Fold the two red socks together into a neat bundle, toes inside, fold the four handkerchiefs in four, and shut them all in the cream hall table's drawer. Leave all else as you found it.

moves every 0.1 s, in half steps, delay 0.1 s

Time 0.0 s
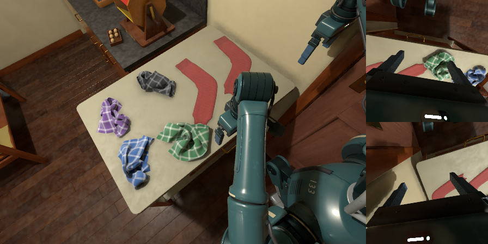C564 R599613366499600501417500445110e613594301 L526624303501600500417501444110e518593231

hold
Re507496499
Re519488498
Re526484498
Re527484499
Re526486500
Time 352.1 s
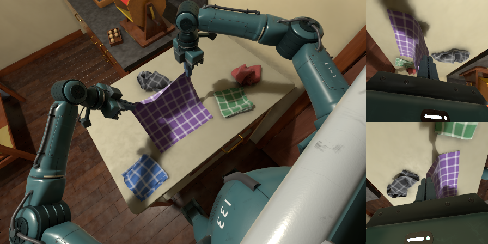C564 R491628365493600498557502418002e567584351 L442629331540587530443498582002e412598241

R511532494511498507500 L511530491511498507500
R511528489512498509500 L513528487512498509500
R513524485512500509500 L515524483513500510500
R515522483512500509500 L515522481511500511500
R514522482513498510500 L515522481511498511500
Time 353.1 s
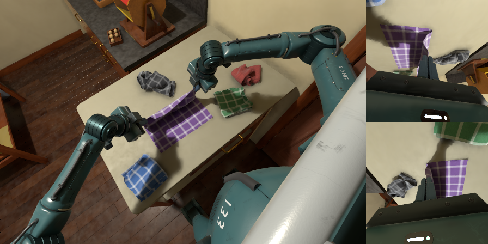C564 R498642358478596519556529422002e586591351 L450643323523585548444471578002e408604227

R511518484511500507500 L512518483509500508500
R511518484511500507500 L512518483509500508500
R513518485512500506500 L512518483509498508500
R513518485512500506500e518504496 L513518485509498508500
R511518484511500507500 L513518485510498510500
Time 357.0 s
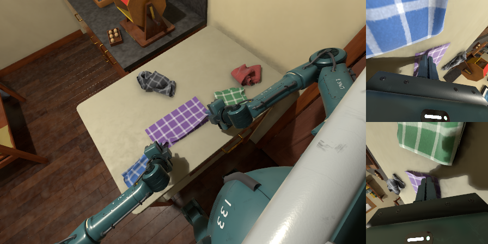C564 R510663342460577551546564439002e597607347 L461664306487573567454436562002e412621218

R500494500 L502494499
R500496500 L500494500
hold
R500498500
hold
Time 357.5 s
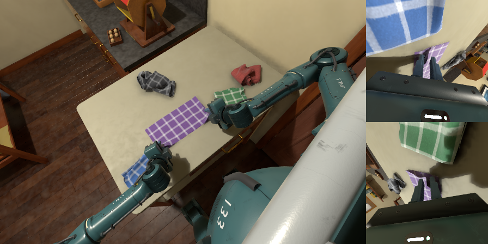C564 R510662342460577551546564439016e597606347 L461663305487573567455435561016e412620218

hold
hold
R507500492496500498500 L504500492496498498500
R512500486494500495500 L508500484492498496500
R515500483494500495500 L510498480492498496500
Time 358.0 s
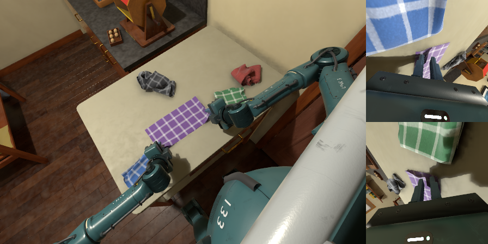C564 R511662341461578549546563437016e598606347 L461663304487574565454437562016e412620218

R514500482492500493500 L510500480491498495500
R514500482488500491500 L511500481485498494500
R512500483484500489500e498484504 L511500481482498494500
R513500485483500488500e496478505 L511500481479496493500
R513496485483500488500e500486503 L509498483479496493500
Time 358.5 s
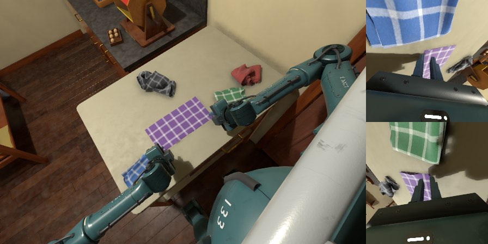C564 R514662336467585541551552431016e598604347 L464663299490583555449448569016e411619219

R509488488486500488500e499484506 L506488488481496492500
R505480494486500488503 L504480492484498492503
R504474495486500488500 L504474495485498494500
R504472495487500490500 L504474495482498494500
R504474495487500490500 L505474496482498494500
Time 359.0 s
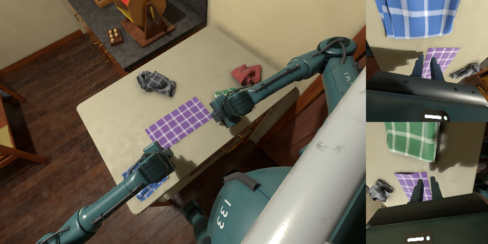C564 R516657334477593528556536425019e597599348 L466658296494591541445463575019e411616225

R502474496485500491500 L502474496485498494500
R502484499 L502484496492500496500
hold
hold
hold
R510492513492504499503 L505498514494490495503
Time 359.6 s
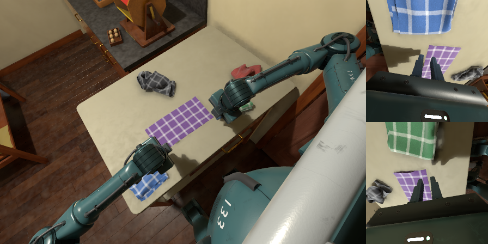C564 R517652333482596521557528423019e596596349 L466653295497595533443472577019e411613228

R520484525486506498500 L511494524487480490504
R522480531484508499500 L512490529484476489500
R521480530483508501500 L512490529485476491500
R521478530483508501500 L512492529487476490500
R522480531484510499500 L512492529486476488504
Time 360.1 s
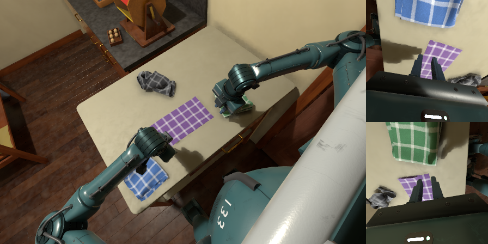C564 R521649339483598511553518417022e604593347 L469652301500598522429484569023e414613238

R522480531483510498500 L512492529486476488500
R521480530483508498503 L512492529485478491500
R522480531484508499500 L512490529485478491500
R522480531484508499500 L515490529487476490503
R520482532490510500500 L520498532491474495500e524494537
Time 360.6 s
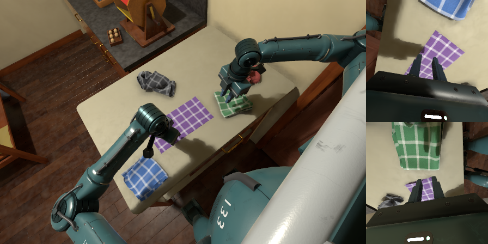C564 R527643347484599497546504411025e610592344 L472649309506599509415500553027e420613249

R517484535497510502500 L525504536494470499500e530496542
R517486538500510503500 L529506538497470502500e532498541
R515488539500508503500 L529506538497470502504
R515488539498508501500 L529504538497470502500
R518488539498510501503 L531506539497468502500
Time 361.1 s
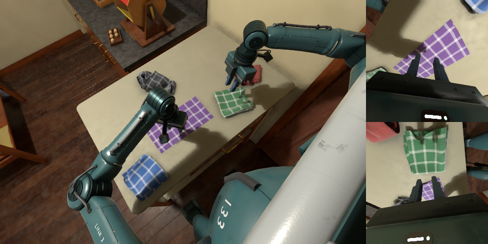C564 R532639357482598493538501407025e614590342 L479650318506600504404504528034e428612260

R517488538500510503500 L531506539500470503500
R517486538500510503500 L529506538500470503504
R515486539500510503500 L529506538497470502500
R515488539500508503500 L529506538497470502500
R517488538498508504500 L529504538497470502500
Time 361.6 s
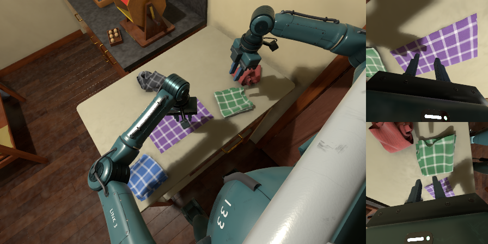C564 R536635367479598494529500404028e616590341 L487651329502600502400502499038e439612270

R514486537498510504500 L529506538497468502504
R507488535501512504500 L534516540498466501500
R500492536501514504500e495492504 L537526545500466503500
R496494534499516506500 L540530545500466503500
R496492534499516506503 L540530545501464502500
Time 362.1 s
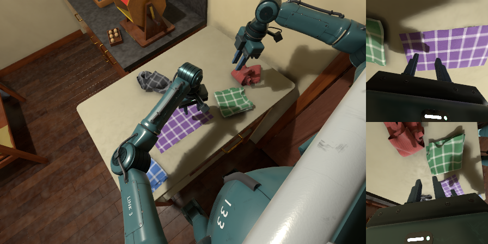C564 R539632377474597495519500402028e616589341 L496655340499600499405499469042e454611279

R496492534499516506500 L539530543500464503500
R495492532499514506500 L536526543500466503503
R498496520501508504500 L524516527501480502500
hold
L498500501
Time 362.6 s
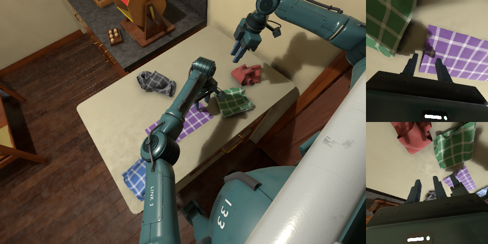C564 R538630385469595498507500400031e614589342 L505662350497600497418496442045e473608284

L498500501
hold
hold
hold
L500508500
L500516500
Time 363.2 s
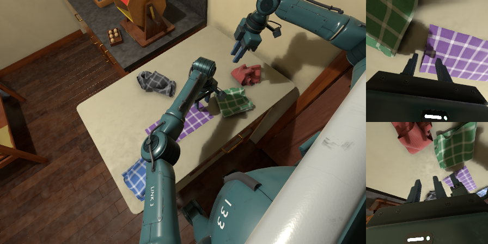C564 R538630385469595498507500400031e614589342 L505662351497600498418496443045e472609284

L500518500
L500516500
L500512500
hold
L500500500
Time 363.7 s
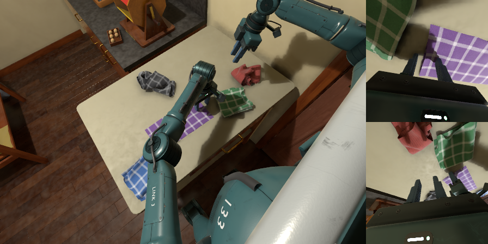C564 R538630385469595498507500400031e614589342 L505666351497600498418496443045e473610284

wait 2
L500502500
L500506500
L500510500
L500508500
L500500500
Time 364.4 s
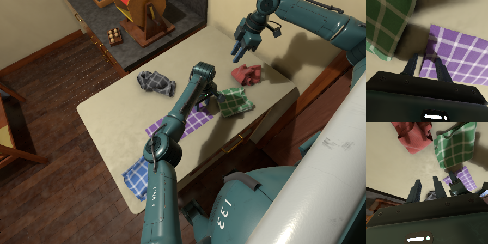C564 R538630385469595498507501400031e614589342 L505667351497600498418497443045e473611284

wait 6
L500502500
L500506500
L500508500
L499510498500498500494
hold
L494508495498500501492
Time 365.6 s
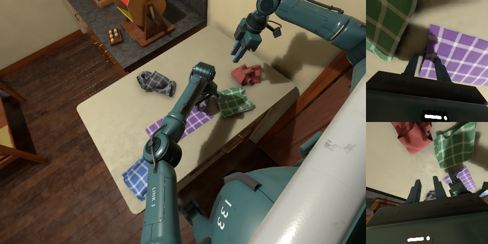C564 R538630385469595498507501400031e614589342 L505667351498600498419497442039e473611284

L491508495
L492508496498500501494
L492508496
L495508496500500500492
L492508496
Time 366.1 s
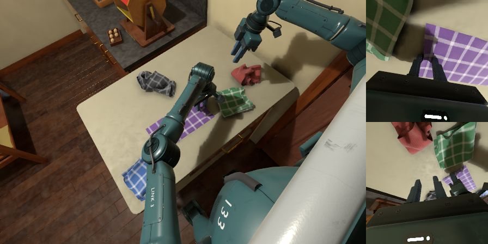C564 R538630385469595498507500400031e614589342 L504667350497600498418496442024e472611283

L492508496500500500494
L492508496
L494508495500498500495
L492508496
L493510498500500500496
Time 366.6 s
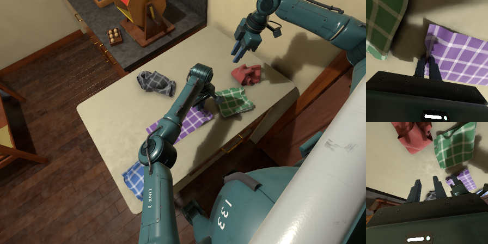C564 R538630385469595498507501400031e614589342 L503666349497600498419497442011e470612283

L492508496
L491510495
L491510495
L491510495
hold
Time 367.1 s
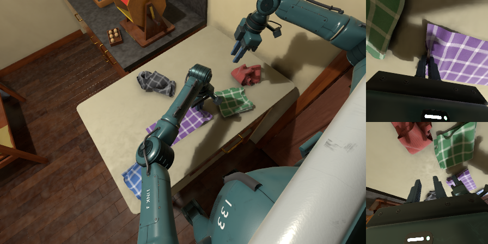C564 R538630385469595498507501400031e614589342 L502666348497600498418497442008e468613282

hold
L496508498
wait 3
L495492496502500499500
L492474496502498496500
L488464494504498495495
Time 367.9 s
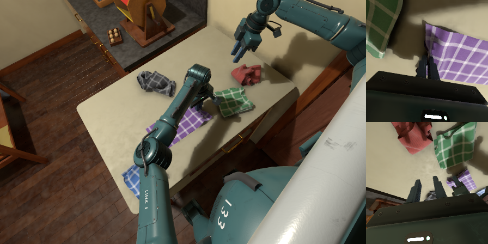C564 R538630385469595498507500400031e614589342 L501665347498600499418498442005e466613282

L488460491504500495500
L484460489504500495500
L483464488504500495500
L482466486504500495500
L482466486505500494500
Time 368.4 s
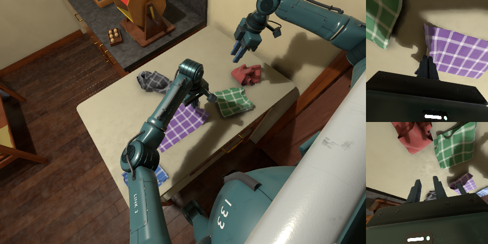C564 R538630385469595498507500400031e614589342 L497654345503600502419504442002e458612280

L478472484505500491500
L472478481505500491500
L471482479505500491500
L472480481507500489500
L472482481507500489500
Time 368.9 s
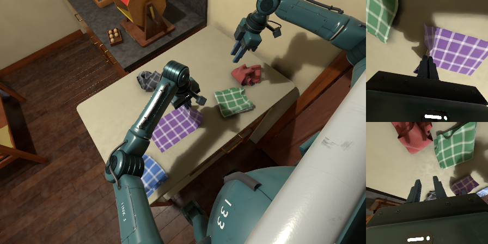C564 R538630385469595498507500400031e614589342 L490647340511599508419514442002e447614274

L471484479507500489500e457504470
L470490478507500489500e457510465
L467494477509500488500
L467498477507500487500
L468500479507500487500
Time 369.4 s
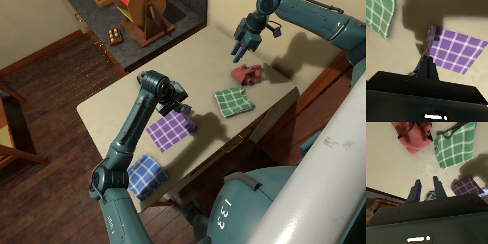C564 R538630385469595498507500400031e614589342 L482644334522596516422527444002e436617265

L470502478509500488500
L470502478510500487500
L471510479509500488500
L471518479509502488500
L472520481507502487500
